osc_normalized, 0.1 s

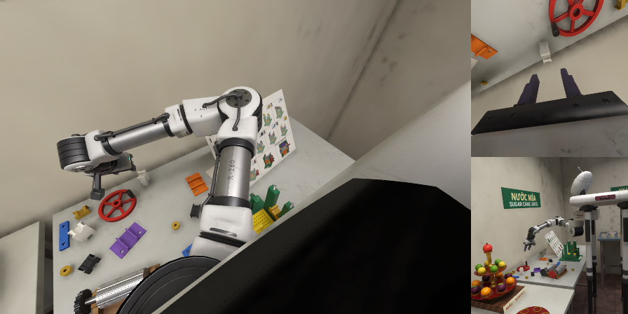R 751 56 174, 48 -14 -87, 31 95 2, 44. Base. Head -34 49. Camera 234 -44 658, 54 -37 -75, -57 -82 0

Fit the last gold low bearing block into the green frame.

[0.031, 0.138, -0.055, -0.016, 0.008, -0.206, 0.20, 0.000, 0.000, 0.000, 0.000, 0.000]
